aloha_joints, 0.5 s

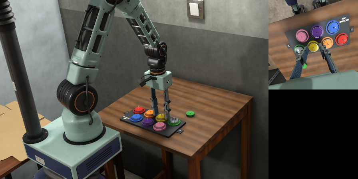R joints 15 24 10 126 -8 31 1, 410 -37 47, -1 0 -100, -1 100 0, 46. Torso joints 341. Base. Camera -661 -924 882, 64 61 -46, 65 -76 -11
[0.258, 0.423, 0.183, 2.196, -0.143, 0.540, 0.026, 0.33, 0.341, 0.000, 0.000, 0.000]

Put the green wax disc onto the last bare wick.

[0.305, 0.414, 0.189, 2.094, -0.123, 0.651, -0.039, 0.33, 0.341, 0.000, 0.000, 0.000]
